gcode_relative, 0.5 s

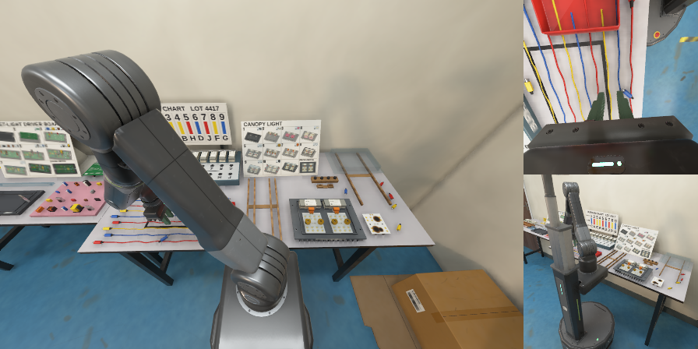R 282 374 90, 0 0 -100, -100 -3 0, 22. Base. Head 0 45. Camera -88 2 709, 71 0 -71, 0 -100 0

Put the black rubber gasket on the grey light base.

G91 G1 X6.6 Y5.0 Z-33.4
